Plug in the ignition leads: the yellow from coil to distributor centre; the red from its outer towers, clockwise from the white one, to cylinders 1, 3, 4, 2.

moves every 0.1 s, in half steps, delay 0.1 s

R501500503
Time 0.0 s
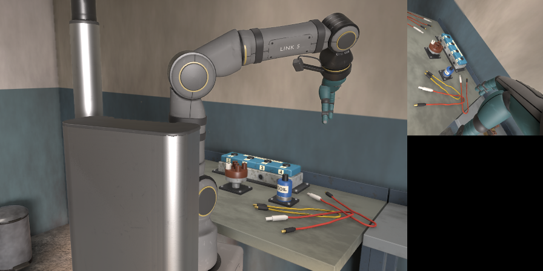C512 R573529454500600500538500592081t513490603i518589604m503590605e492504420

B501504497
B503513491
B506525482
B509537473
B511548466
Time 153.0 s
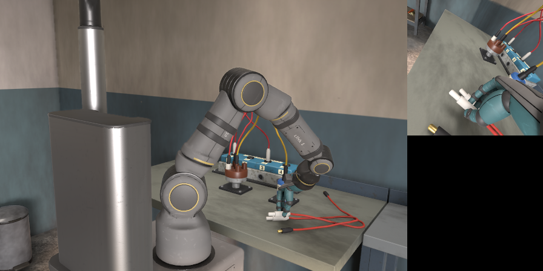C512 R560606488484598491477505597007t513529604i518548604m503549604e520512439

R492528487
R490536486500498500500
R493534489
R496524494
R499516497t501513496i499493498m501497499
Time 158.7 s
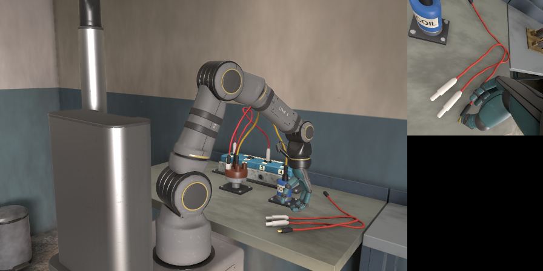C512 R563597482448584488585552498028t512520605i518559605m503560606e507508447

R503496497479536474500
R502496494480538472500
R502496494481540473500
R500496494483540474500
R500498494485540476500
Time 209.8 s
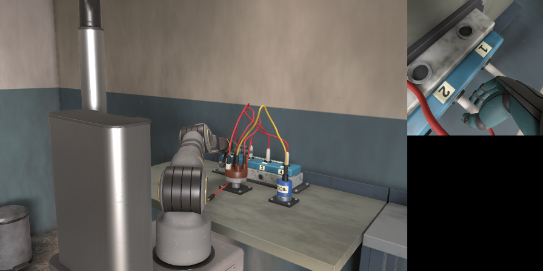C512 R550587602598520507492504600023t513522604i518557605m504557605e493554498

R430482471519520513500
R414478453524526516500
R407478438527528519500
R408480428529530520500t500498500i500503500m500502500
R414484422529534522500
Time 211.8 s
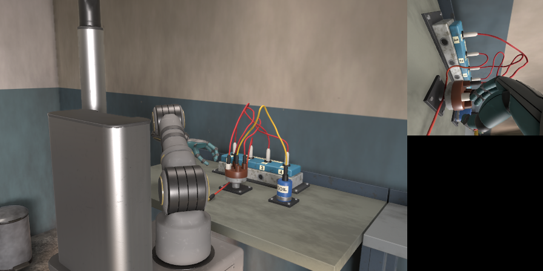C512 R507588560553575460582466545027t512520604i518560605m504559605e475537491

R499516458530536512500
R503516459530536512500
R505514458532536511500
R507514458532536511500
R510514457532536511500
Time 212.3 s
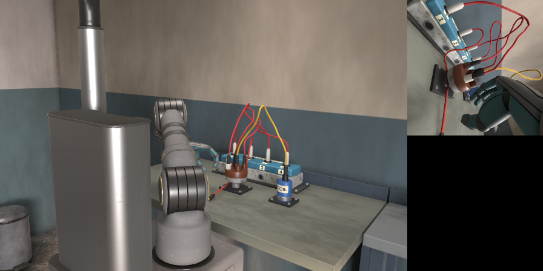C512 R506592552536587467593467514027t512520604i518560605m504559605e476532487

R510512457530536512500
R510512457527538515500e525470481
R509510459526540517500
R509510461524540518500
R506512462524538518500
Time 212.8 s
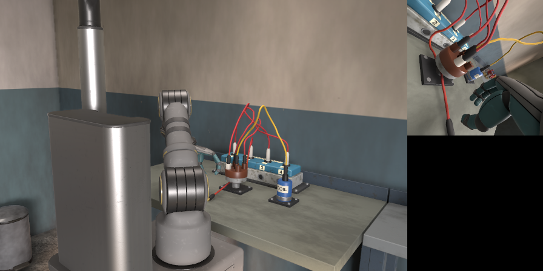C512 R507595543518596480595478479027t512520604i518560605m504559605e481525483

R505514464522538518500
R506518468522538518500
R506522475520536517500
R506524481518530516500
R504524489515524513500
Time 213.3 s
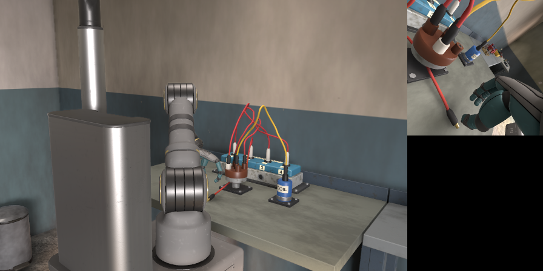C512 R508599538504600491589493455027t512520604i518560605m504559605e484521480

R504520493512516508500
hold
hold
hold
hold
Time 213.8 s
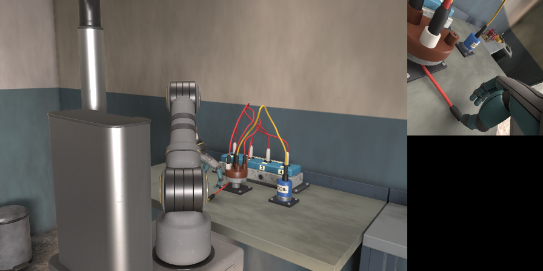C512 R508602537498600498585500447027t512520604i518560605m504559605e485521479

R502506501
R502514501
R502524501
R504532501
R504536501
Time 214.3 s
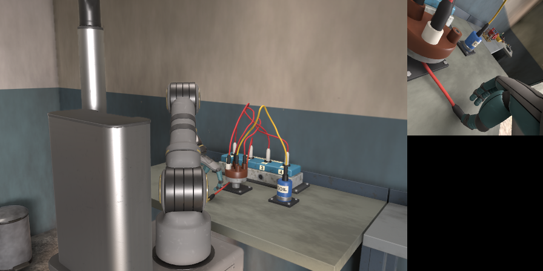C512 R508606537499600498585500447027t512520604i518560605m504559605e485522480

R504538501
R504532501
R503524499t500502500i500497500m500498500
R503518499t500504500i500495500m500496500
R502514501502498501500i500495500m500496500
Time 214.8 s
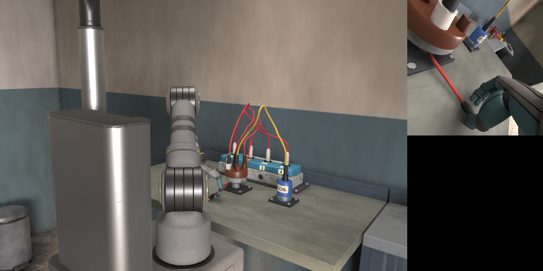C512 R508612537499600498585500447023t513522604i518557605m504557605e485525483

R502510501t500504500i500496500m500496500
Rt501500500i500499500m499500500
R503502499500500500500t501506499i500495499m500499500
Rt500503500i500496500m500496500
Ri500495500
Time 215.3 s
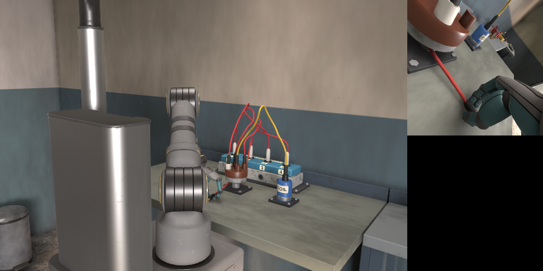C512 R508613538499600498585500447014t513526604i518552605m504554605e485525483

Rt499502501i500496500m500495500
Rt500497500i500495500m500495500
Rt500498500i500499500m500495500
Rt500506499i500497499m500500499
Rt501515496i500494497m500500499
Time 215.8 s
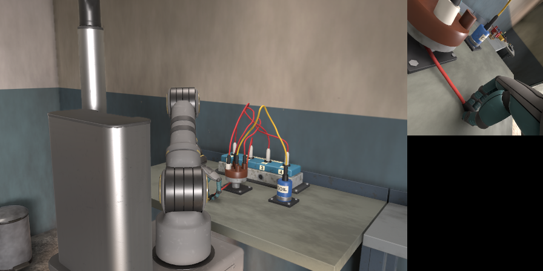C512 R508613538499600498585500447012t513524605i518548605m504548605e485525483

Rt502521493i499490495m500498498
Ri499489495m500496498
Rt502517494m500494498
Rt502516495
hold
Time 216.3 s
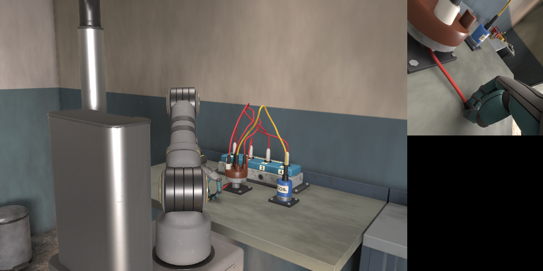C512 R508613538499600498585500447008t513528604i517548605m503549605e485525483

hold
hold
R498480499503498503500
R494464500506494508500
R489452503510488516500
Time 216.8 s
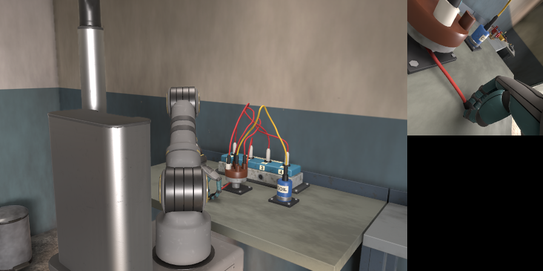C512 R508610538496600500586503449008t513528604i517548605m503549605e485523482

R486454504513484523500
R485460508518480529500
R484468512520476534500
R483474513522474535500
R484478516523474533500t500517494m501496498
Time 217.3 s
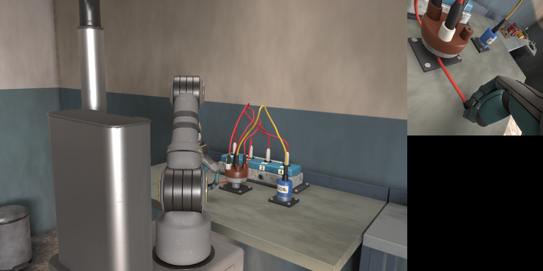C512 R504603540476597509589525463008t513528604i517548605m503549605e489516473

R486480518523474533500
R487480519526472531500
R493480523526472530500
R498476525529470528500
R504472527530470524500
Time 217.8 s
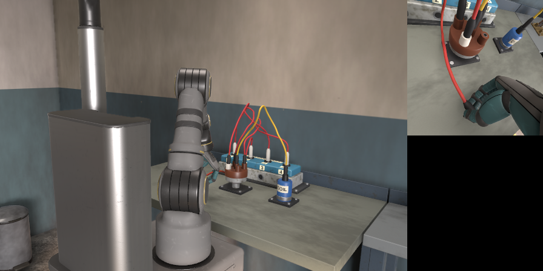C512 R500599545451585519585551490008t513528604i517548605m504549605e493512466

R512468527532470523500
R521464526534472519500
R529460522536474518500
R536456514536474518500
R540456507538476519500
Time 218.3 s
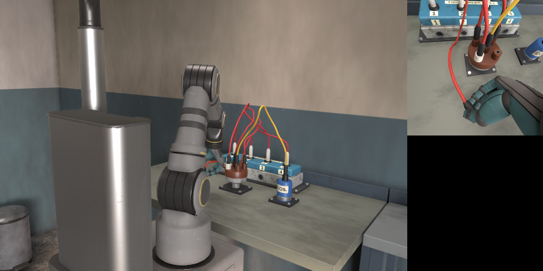C512 R503591550437573526577561518008t513528604i517548605m504549605e498510460

R544456500538476519500
R547458496540478519500
R549458493541478517500
R551460491543482518500
R551462491544484514500
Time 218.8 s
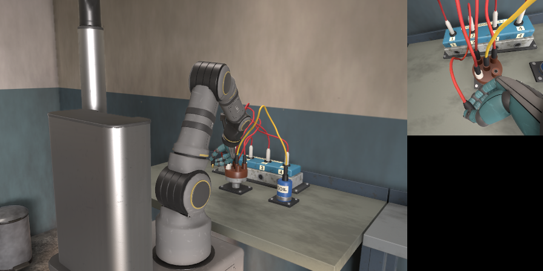C512 R513581549422553534563561549008t513528604i517548605m504549605e504509454

R552464494546488513500
R552468496548492509500
R549474499549496505500
R546480502550500502500
R544484506549504497500
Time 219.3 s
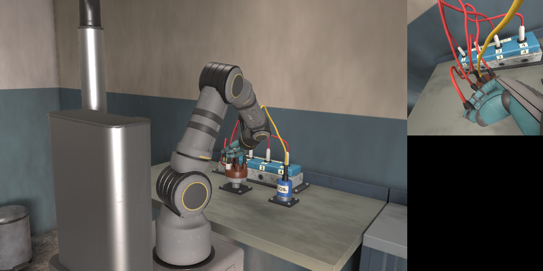C512 R522575549418537544557546568008t513528604i517548605m504549605e510510451

R541490509548510495500
R539496510546512494500
R536504514547514492500
R535508516545516491500
R530516516543516491500
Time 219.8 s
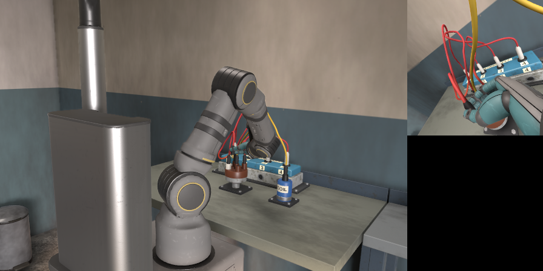C512 R530574552423522560564519575008t513528604i517548605m504549605e519513450

R527522515539516491500
R521530513532514492500
R516534509523510493500
R509528505514506496500
R506516502507504498500
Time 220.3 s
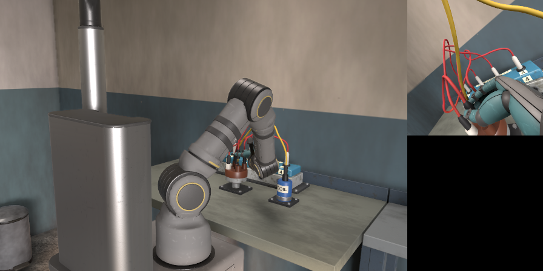C512 R534580555430512570571500571008t513528604i517548605m504549605e528521454

hold
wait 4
R500498500
R499498502
hold
hold
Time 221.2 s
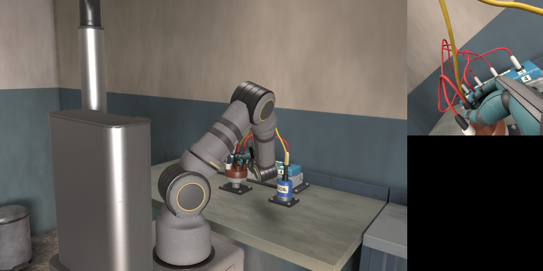C512 R534580556430512571571499570008t513528604i517548605m504549605e528521454

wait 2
R502502501499500502500
R502506501499500504500
R502508501t502517493i500490496
R500508500
R500508500
